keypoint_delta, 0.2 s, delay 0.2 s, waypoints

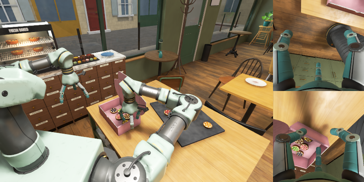R -34 574 578, 2 100 4, -79 4 -61, 74, tips 0 -45 146, 39 22 146, -39 23 147. L -380 478 704, 0 100 0, 98 0 -17, 142, tips 0 82 147, 71 -41 147, -71 -41 147. Base. Camera 687, 0 54 84, 100 0 0

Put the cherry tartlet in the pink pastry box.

R604514463515501479481499520t500501500i500500500m501500500 L501500499500499501500499501 B500500500
